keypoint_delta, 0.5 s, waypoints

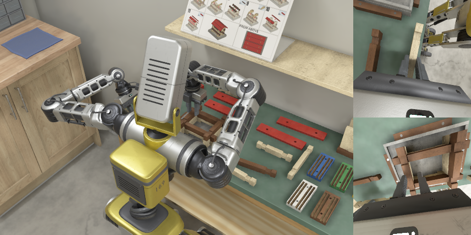R 22 1092 1269, 0 100 0, 79 0 -62, 28. L -219 1144 1302, 37 88 -31, -64 -1 -77, 17. Base. Camera 1198, -3 66 75, 100 4 0

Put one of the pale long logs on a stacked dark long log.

R658493416497499501497500501 L649431434514493499494493472 B500500500
